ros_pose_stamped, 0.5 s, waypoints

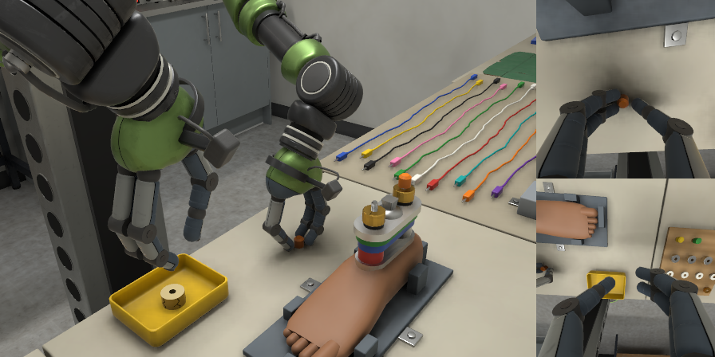R 528 -265 192, 0 0 -100, 15 -99 0, 28, tips 0 -23 146, 12 22 147, -12 23 146. L 459 7 18, 1 3 -100, -21 -98 -3, 15, tips 0 17 146, 12 -16 147, -12 -16 147. Base. Camera 865 -500 464, -60 65 -47, 75 66 -4
right_pose: {position: {x: 0.5281, y: -0.2648, z: 0.1916}, orientation: {x: 0.997, y: 0.075, z: 0.000, w: 0.000}}
right_gripper: {position: 0.0284}
right_thumb: {thumb_x: 0.0000, thumb_y: -0.0231, thumb_z: 0.1458}
right_index: {index_x: 0.0115, index_y: 0.0221, index_z: 0.1467}
right_middle: {middle_x: -0.0115, middle_y: 0.0226, middle_z: 0.1465}
left_pose: {position: {x: 0.4595, y: 0.0067, z: 0.0176}, orientation: {x: -0.995, y: 0.103, z: -0.002, w: 0.016}}
left_gripper: {position: 0.0155}
left_thumb: {thumb_x: 0.0000, thumb_y: 0.0168, thumb_z: 0.1456}
left_index: {index_x: 0.0115, index_y: -0.0158, index_z: 0.1467}
left_middle: {middle_x: -0.0115, middle_y: -0.0157, middle_z: 0.1468}
base: {forward: 0.0000, left: 0.0000, turn_left: 0.000}

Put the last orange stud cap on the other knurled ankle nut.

right_pose: {position: {x: 0.5280, y: -0.2646, z: 0.1917}, orientation: {x: 0.997, y: 0.075, z: 0.000, w: 0.000}}
right_gripper: {position: 0.0279}
right_thumb: {thumb_x: 0.0000, thumb_y: -0.0227, thumb_z: 0.1453}
right_index: {index_x: 0.0115, index_y: 0.0220, index_z: 0.1468}
right_middle: {middle_x: -0.0115, middle_y: 0.0219, middle_z: 0.1467}
left_pose: {position: {x: 0.4593, y: 0.0070, z: 0.0171}, orientation: {x: -0.995, y: 0.103, z: -0.002, w: 0.016}}
left_gripper: {position: 0.0000}
left_thumb: {thumb_x: 0.0000, thumb_y: 0.0068, thumb_z: 0.1425}
left_index: {index_x: 0.0115, index_y: -0.0089, index_z: 0.1446}
left_middle: {middle_x: -0.0115, middle_y: -0.0079, middle_z: 0.1447}
base: {forward: 0.0002, left: -0.0001, turn_left: 0.000}
